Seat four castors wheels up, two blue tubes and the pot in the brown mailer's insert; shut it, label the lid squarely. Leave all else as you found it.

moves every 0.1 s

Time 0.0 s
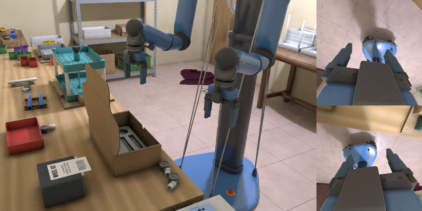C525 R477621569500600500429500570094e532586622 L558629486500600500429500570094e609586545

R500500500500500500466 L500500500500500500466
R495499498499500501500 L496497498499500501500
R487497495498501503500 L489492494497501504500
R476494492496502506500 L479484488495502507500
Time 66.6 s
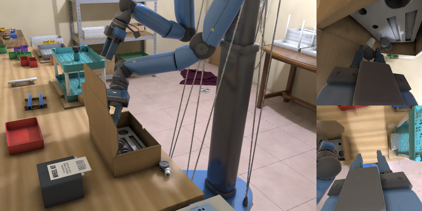C525 R447592559460589478451500587043e535572606 L458633486481565426597500476033e542566513

L501514497
L500516498499500500500
L500515499
L500513500
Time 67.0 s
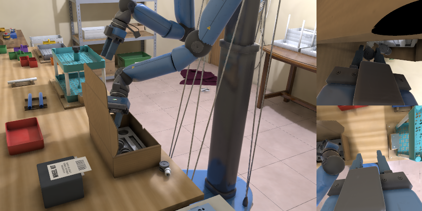C525 R447592559460589478451500587043e535572606 L458640485482564425597500476033e538565514

L500510500
L500508500
L501507500
L502504500
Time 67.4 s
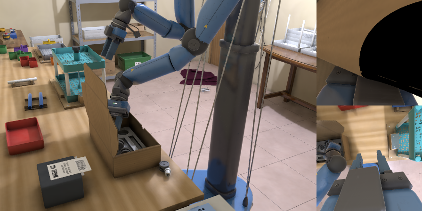C525 R447592559460589478451500587043e535572606 L458644485481564425597500476033e535563514

L505504499
L506504498
L506505498
R500500499 L507507498
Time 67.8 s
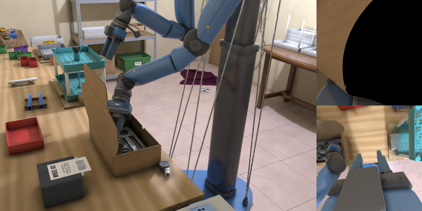C525 R448592559460589478451500587043e535572606 L460644485481563425597500476033e536564514

L506508498
L504508498
L504508498
hold
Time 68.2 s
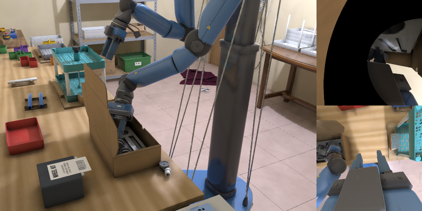C525 R448592559460589478451500587043e535572606 L461646485480563425597501476033e537564514

hold
hold
L499500499500500500500
hold
hold
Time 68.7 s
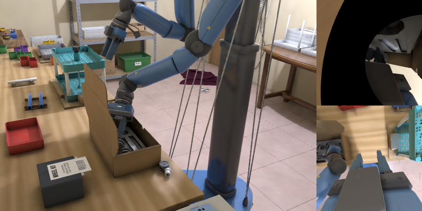C525 R447592559460589478451500587043e535572606 L461646485480563425597502476033e538565514

L500500500
hold
L500500500500500500510
hold
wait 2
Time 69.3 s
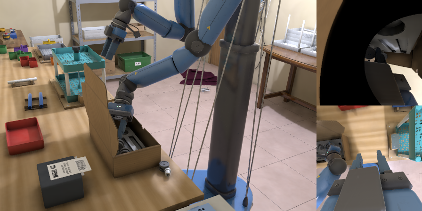C525 R447592559460589478451500587043e535572606 L461646485480563425597502476037e538565514

hold
hold
L501498501500500499500
L503492504500500498500
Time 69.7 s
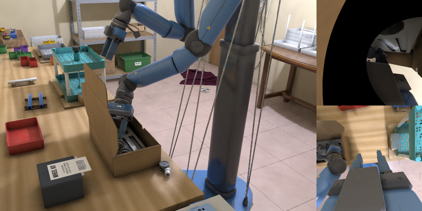C525 R447592559460589478451500587043e535572606 L461645485481563425597501476043e538565514

L505485508
L506475511501498501500
L508470509501493505500
L513474501501483511500
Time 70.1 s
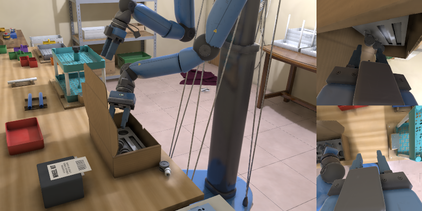C525 R447592559460589478451500587043e535572606 L465635489484563424598506483043e545568513

L517481493501475516500
L517487488501471518500
L517492485501470518500
L516496484501469517500
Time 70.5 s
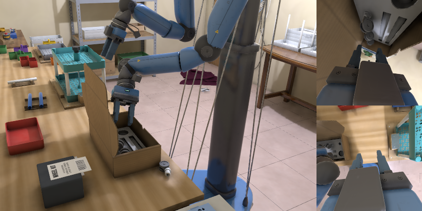C525 R447592559460589478451500587043e535572606 L472630483501563422591532526043e546568512

L516498483502469516500
L515499482503469515500
L515500481504469514500
L515501481504468513500
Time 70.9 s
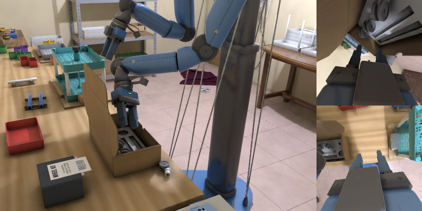C525 R447592559460589478451500587043e535572606 L479630475521569431559547565043e543567509

L516502482505468513500
L515502483505469513500
L515501484505469513500
L516499485504468514500
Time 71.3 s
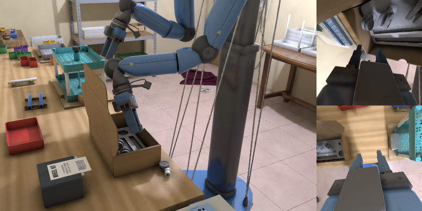C525 R447592559460589478451500587043e535572606 L486630468535580451511548587043e543567503

L516498487504468514500
L516498489504469513500
L516497490504469513500
L515496490503468512500
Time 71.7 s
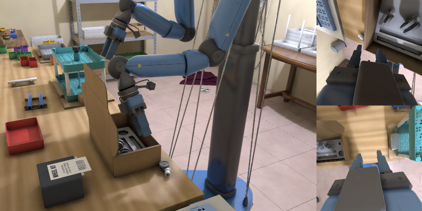C525 R447592559460589478451500587043e535572606 L493629463536590474460540582043e548569499

L515496491504468511500
L514497491504468511500
L514498491504467510500
L513498490505467509500
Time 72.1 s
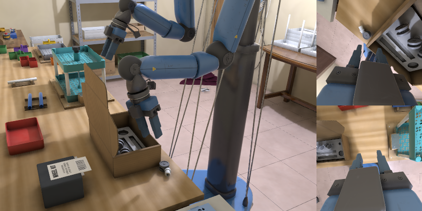C525 R447592559460589478451500587043e535572606 L499628459528596497419525553043e554570496

L513500489505468509500
L513501489505467508500
L513502489505467508500
L514504489505467508500
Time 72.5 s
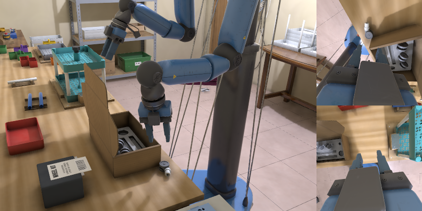C525 R447592559460589478451500587043e535572606 L504629454512598515401511508043e559571494

L514504489505468508500
L514504489504469507500
L512504490504472506500
L509503494503479505500
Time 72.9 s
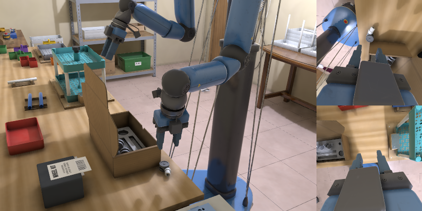C525 R447592559460589478451500587043e535572606 L510630449493597524407502464043e566572495

L505501496501487503500
L502500498500494501500
hold
L500500500500500500500
hold
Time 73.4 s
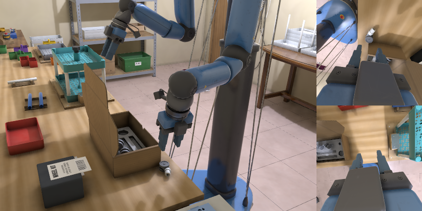C525 R447592559460589478451500587043e535572606 L511631448489597523410500457043e568572497

L500502501500500500503
L500508502
L499515504
L497524506
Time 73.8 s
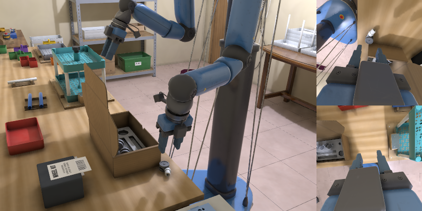C525 R447592559460589478451500587043e535572606 L511633449489597523410500456043e568572497

L496530507
L496533508
L496531508
L497526506
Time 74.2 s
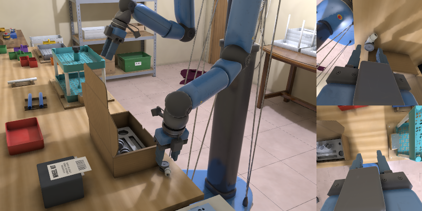C525 R447592559460589478451500587043e535572606 L509648453489597523410500457046e567572497

L498520505
L498515504
L499511503
L500506502
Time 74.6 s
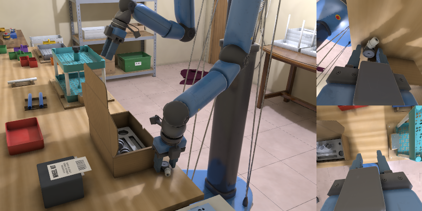C525 R447592559460589478451500587043e535572606 L508656454489597523410500457046e566572496

hold
L500499500
hold
hold
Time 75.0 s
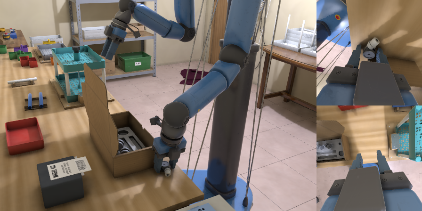C525 R447592559460589478451500587043e535572606 L508656455489597523410500457046e566572496

L501500498500500500480
L502500497
hold
hold
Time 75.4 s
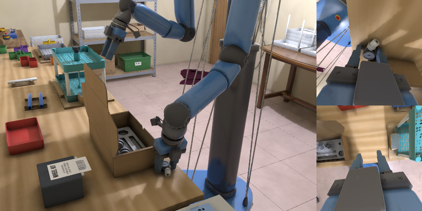C525 R447592559460589478451500587043e535572606 L509656454489597523410500457046e566572496

L500499500
hold
hold
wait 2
L500499500500500500490
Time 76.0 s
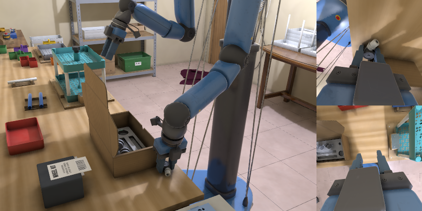C525 R447592559460589478451500587043e535572606 L509656454489597523410500457033e566572496

L500492500
L501485498500502500500
L503484488500509500500
L505486477500517499500
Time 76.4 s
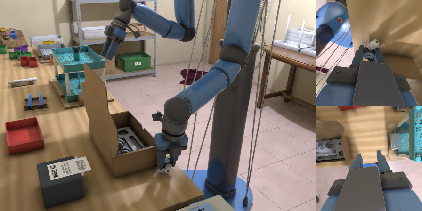C525 R447592559460589478451500587043e535572606 L509650450491597524406500465033e566572495

L505492469501524499500
L505499465501529499500
L504501464500530500500
L503502468500528501500
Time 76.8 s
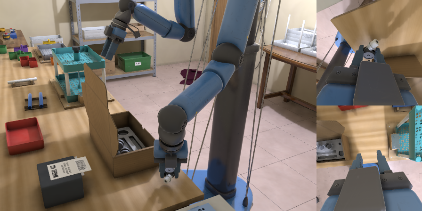C525 R447592559460589478451500587043e535572606 L511650435502596526400500507033e557568482

L502507477500521501500
L501513486499513500500
L500514494499506500500
L500512498
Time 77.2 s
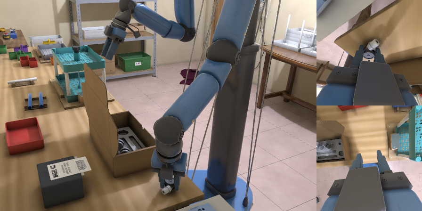C525 R447592559460589478451500587043e535572606 L512655430506596526403500524033e551564473

L500507500
hold
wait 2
L500500500500500500523
hold
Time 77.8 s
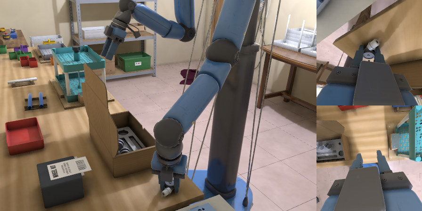C525 R447592559460589478451500587043e535572606 L512656430506597525403500524033e550563472

hold
hold
hold
hold
